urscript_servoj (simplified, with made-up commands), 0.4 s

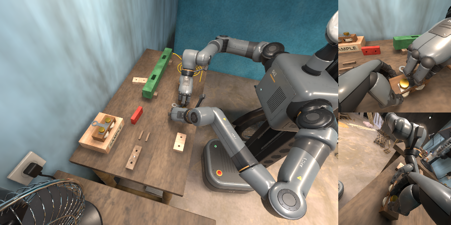R joints 58 56 -49 116 92 -67 -17, 513 -31 55, -1 -1 -100, 13 99 -1, 18, tips 17 29 124, 25 62 125, 6 64 126, -13 41 67. L joints 45 64 -51 125 61 -51 74, 535 41 29, -20 -54 -82, -98 16 14, 43, tips 17 -17 123, 26 -76 125, 6 -77 125, -14 -43 56. Torso joints 552. Base. Camera 608 555 674, -1 -62 -78, -100 -6 6
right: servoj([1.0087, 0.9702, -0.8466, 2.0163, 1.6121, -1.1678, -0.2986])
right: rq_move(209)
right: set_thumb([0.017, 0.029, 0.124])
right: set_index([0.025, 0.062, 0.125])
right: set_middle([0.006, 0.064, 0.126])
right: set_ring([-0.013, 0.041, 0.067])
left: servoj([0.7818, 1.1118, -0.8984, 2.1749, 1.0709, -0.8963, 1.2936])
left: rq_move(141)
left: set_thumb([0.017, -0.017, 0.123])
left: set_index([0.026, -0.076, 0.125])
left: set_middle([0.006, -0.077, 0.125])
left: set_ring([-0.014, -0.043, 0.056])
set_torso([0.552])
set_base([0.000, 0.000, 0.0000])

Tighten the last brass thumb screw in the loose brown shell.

right: servoj([0.9342, 0.9880, -0.9012, 2.2242, 1.0352, -1.1933, 0.6035])
right: rq_move(254)
right: set_thumb([0.018, 0.047, 0.118])
right: set_index([0.024, 0.053, 0.122])
right: set_middle([0.006, 0.056, 0.122])
right: set_ring([-0.013, 0.041, 0.064])
left: servoj([0.7853, 1.1115, -0.8978, 2.1709, 1.0803, -0.8990, 1.2898])
left: rq_move(181)
left: set_thumb([0.020, -0.044, 0.117])
left: set_index([0.026, -0.063, 0.123])
left: set_middle([0.005, -0.063, 0.121])
left: set_ring([-0.013, -0.043, 0.056])
set_torso([0.551])
set_base([0.000, 0.000, 0.0004])
